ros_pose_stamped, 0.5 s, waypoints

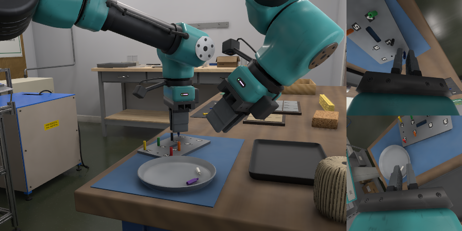R 709 -92 95, -13 67 -73, 97 -6 -23, 14. L 827 91 32, -1 0 -100, 59 81 0, 12. Camera 249 -349 224, 77 60 -22, 62 -79 -2
right_pose: {position: {x: 0.7087, y: -0.0916, z: 0.0954}, orientation: {x: -0.705, y: -0.605, z: -0.181, w: 0.321}}
right_gripper: {position: 0.0138}
left_pose: {position: {x: 0.8274, y: 0.0913, z: 0.0324}, orientation: {x: -0.310, y: -0.951, z: -0.001, w: 0.003}}
left_gripper: {position: 0.0123}

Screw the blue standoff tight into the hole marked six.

right_pose: {position: {x: 0.7088, y: -0.0917, z: 0.0952}, orientation: {x: -0.705, y: -0.605, z: -0.181, w: 0.321}}
right_gripper: {position: 0.0133}
left_pose: {position: {x: 0.8279, y: 0.0918, z: 0.0326}, orientation: {x: -0.562, y: -0.827, z: -0.002, w: 0.003}}
left_gripper: {position: 0.0036}
